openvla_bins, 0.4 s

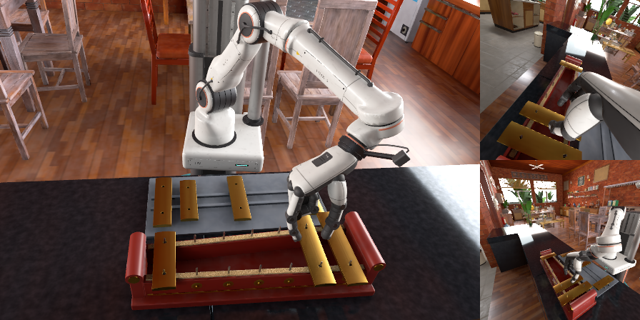R 158 160 763, -2 94 35, -99 4 -15, 28, tips 22 33 177, 22 99 178, 9 64 90, -15 60 80, -31 60 73. Base. Camera 711, 8 -78 -62

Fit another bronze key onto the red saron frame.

69 95 138 128 128 128 50 127 129 128 127 128 128 128 128 133 129 126 133 129 125 135 128 128 128
